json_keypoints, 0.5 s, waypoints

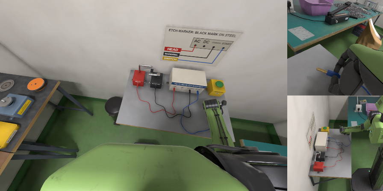R 304 -462 24, 12 -29 -95, -96 -29 -3, 1, tips 18 34 106, 19 56 108, 6 45 63, -10 43 56. Base. Camera 116 2 763, 48 2 -87, 4 -100 0
{"arm": {"points": [289.7, -427.1, 138.4, 314.0, -459.2, 24.8, 293.6, -465.4, 24.2], "thumb": [18.0, 34.1, 106.3], "index": [19.4, 55.8, 108.0], "middle": [6.1, 44.9, 62.8], "ring": [-9.9, 42.6, 55.9]}, "base": [0.0, 0.0, 0.000]}

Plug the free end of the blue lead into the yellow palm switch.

{"arm": {"points": [289.4, -428.2, 153.8, 313.3, -460.9, 40.4, 294.2, -466.8, 39.8], "thumb": [19.0, 42.7, 101.9], "index": [20.9, 47.1, 103.4], "middle": [6.1, 43.9, 64.1], "ring": [-9.9, 42.6, 55.8]}, "base": [0.2, 0.0, 0.001]}
